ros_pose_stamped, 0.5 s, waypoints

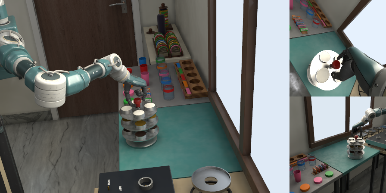R 516 -258 1003, 0 -1 -100, 98 17 0, 30, tips 14 16 124, 15 78 125, 6 43 74, -10 40 66, -21 39 59. Base. Camera 125 -1631 1745, 26 85 -46, 94 -34 -9
pose: {position: {x: 0.5157, y: -0.2579, z: 1.0029}, orientation: {x: 0.643, y: 0.766, z: -0.004, w: 0.003}}
gripper: {position: 0.0301}
thumb: {thumb_x: 0.0144, thumb_y: 0.0156, thumb_z: 0.1244}
index: {index_x: 0.0154, index_y: 0.0777, index_z: 0.1253}
middle: {middle_x: 0.0061, middle_y: 0.0435, middle_z: 0.0738}
ring: {ring_x: -0.0098, ring_y: 0.0402, ring_z: 0.0661}
little: {little_x: -0.0210, little_y: 0.0395, little_z: 0.0592}
base: {forward: 0.0000, left: 0.0000, turn_left: 0.000}

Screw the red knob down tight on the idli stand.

pose: {position: {x: 0.5176, y: -0.2583, z: 1.0034}, orientation: {x: 0.301, y: 0.954, z: -0.003, w: 0.003}}
gripper: {position: 0.0299}
thumb: {thumb_x: 0.0145, thumb_y: 0.0155, thumb_z: 0.1244}
index: {index_x: 0.0154, index_y: 0.0779, index_z: 0.1253}
middle: {middle_x: 0.0066, middle_y: 0.0440, middle_z: 0.0731}
ring: {ring_x: -0.0098, ring_y: 0.0401, ring_z: 0.0657}
little: {little_x: -0.0215, little_y: 0.0395, little_z: 0.0585}
base: {forward: -0.0001, left: 0.0002, turn_left: 0.000}
